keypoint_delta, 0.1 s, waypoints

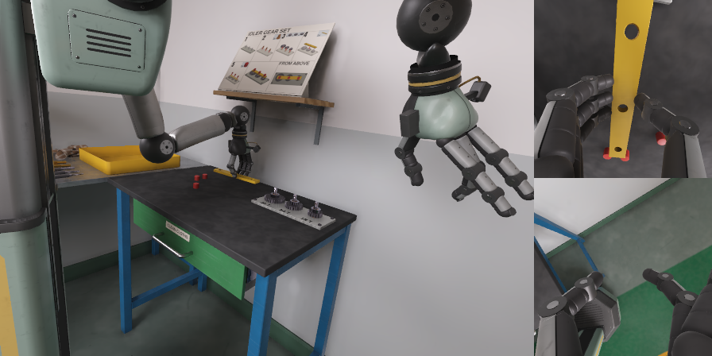R 274 87 409, 38 91 18, 42 1 -91, 50, tips 0 -35 145, 23 102 129, 0 33 147, -23 103 129. L -86 282 1097, 6 100 6, -57 8 -82, 25, tips 0 23 144, 23 -20 146, 0 -20 146, -23 -21 146. Base. Camera 1153, 3 25 97, 99 -11 0

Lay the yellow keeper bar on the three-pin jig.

R500500499498500506503500498t500500500i500501500m500500500r500500500 L537490483514500516498500492t500490497i500507498m500507498r500503499 B500500500
